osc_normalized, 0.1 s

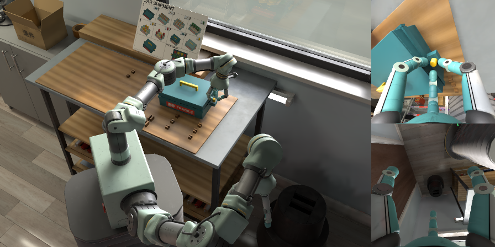R 377 -319 1274, 0 0 -100, 0 100 0, 142, tips 0 -82 147, 71 41 147, -71 41 147. L 563 467 979, -14 15 -98, 67 -71 -21, 24, tips 0 21 146, 18 -10 146, -17 -9 146. Base. Camera -29 -919 2340, 21 66 -72, 95 -32 -2

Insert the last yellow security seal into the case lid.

[0.000, 0.000, 0.000, 0.000, 0.000, 0.000, -1.00, 0.000, 0.000, 0.000, 0.000, 0.000, 0.000, 0.000, 0.000, 0.000, -0.002, 0.000, 0.003, 0.000, 0.000, 0.000, 0.62, 0.000, 0.001, 0.006, 0.000, 0.000, 0.000, 0.000, 0.000, 0.000, 0.000, 0.000, 0.000]
